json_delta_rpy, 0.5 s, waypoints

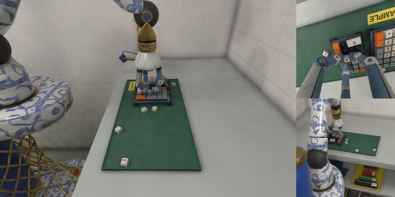R 531 57 55, 0 -1 -100, 70 71 -1, 15, tips 0 -14 147, 15 9 146, -14 8 147. Base. Camera 554 -497 372, -4 84 -54, 100 3 -3

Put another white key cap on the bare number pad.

{"arm": {"position": {"x": 0.8, "y": 0.1, "z": 4.4}, "grip": 0.15, "thumb": {"thumb_x": 0.0, "thumb_y": -3.1, "thumb_z": 0.3}, "index": {"index_x": 2.8, "index_y": 1.7, "index_z": 0.3}, "middle": {"middle_x": -2.8, "middle_y": 1.8, "middle_z": 0.3}}}
